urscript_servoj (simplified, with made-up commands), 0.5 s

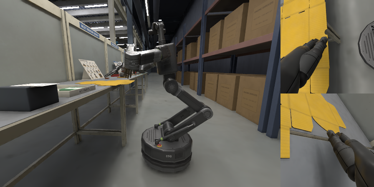R joints 68 43 -41 64 92 -70 -49, 641 -295 830, 10 14 -98, 57 80 17, 28, tips 55 104 74, 27 144 97, 5 151 106, -18 145 97, -39 121 88. L joints 78 51 -56 138 89 -97 20, 313 162 888, -17 33 -93, -43 82 37, 30, tips 55 -104 74, 27 -144 96, 4 -154 101, -18 -145 97, -39 -120 88. Torso joints 191. Base. Camera 137 1257 938, 10 -98 -18, -99 -10 -2
right: servoj([1.1879, 0.7523, -0.7107, 1.1173, 1.6094, -1.2235, -0.8581])
right: rq_move(181)
right: set_thumb([0.055, 0.104, 0.074])
right: set_index([0.027, 0.144, 0.097])
right: set_middle([0.005, 0.151, 0.106])
right: set_ring([-0.018, 0.145, 0.097])
right: set_little([-0.039, 0.121, 0.088])
left: servoj([1.3699, 0.8934, -0.9775, 2.4030, 1.5548, -1.6968, 0.3451])
left: rq_move(175)
left: set_thumb([0.055, -0.104, 0.074])
left: set_index([0.027, -0.144, 0.096])
left: set_middle([0.004, -0.154, 0.101])
left: set_ring([-0.018, -0.145, 0.097])
left: set_little([-0.039, -0.120, 0.088])
set_torso([0.191])
set_base([0.000, 0.000, 0.0000])

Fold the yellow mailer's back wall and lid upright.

right: servoj([1.1371, 0.7064, -0.6733, 1.0598, 1.6632, -1.1839, -0.9873])
right: rq_move(179)
right: set_index([0.027, 0.143, 0.097])
right: set_middle([0.005, 0.154, 0.101])
right: set_ring([-0.017, 0.144, 0.097])
right: set_little([-0.040, 0.123, 0.085])
left: servoj([1.2975, 0.8705, -1.0334, 2.4050, 1.4651, -1.6520, 0.2505])
left: rq_move(174)
left: set_thumb([0.056, -0.104, 0.074])
left: set_index([0.027, -0.143, 0.097])
left: set_ring([-0.017, -0.145, 0.098])
left: set_little([-0.040, -0.123, 0.085])
